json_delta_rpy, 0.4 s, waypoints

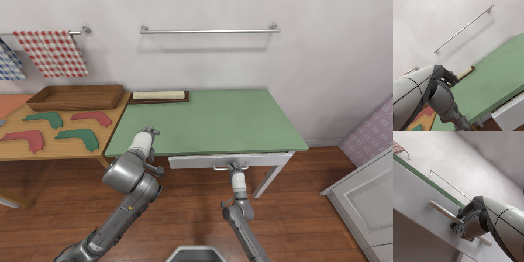R 563 -188 712, 93 4 -37, 37 1 93, 0, tips 19 50 132, 29 52 133, 6 51 132, -11 50 129. L 509 171 951, 47 0 -88, -88 0 -47, 96, tips 9 5 134, 25 -107 136, 7 -107 135, -12 -108 131. Base. Head 0 46. Camera 133 0 1429, 70 0 -72, 0 -100 0

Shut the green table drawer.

{"right": {"position": {"x": 13.9, "y": 0.2, "z": 1.9}, "rotation": {"roll": 0.0, "pitch": 0.4, "yaw": -0.2}, "thumb": {"thumb_x": 2.8, "thumb_y": 27.9, "thumb_z": -15.9}, "index": {"index_x": -7.2, "index_y": -12.3, "index_z": -6.2}, "middle": {"middle_x": 0.0, "middle_y": -2.5, "middle_z": -1.4}, "ring": {"ring_x": 0.0, "ring_y": 0.1, "ring_z": -0.1}}, "left": {"position": {"x": 0.3, "y": 0.0, "z": -0.2}, "thumb": {"thumb_x": 0.5, "thumb_y": 0.0, "thumb_z": 0.1}, "index": {"index_x": -0.1, "index_y": 0.9, "index_z": 0.1}, "ring": {"ring_x": 0.1, "ring_y": 0.3, "ring_z": -0.1}}, "base": {"forward": 0.1, "left": 0.0, "turn_left": 0.0}}
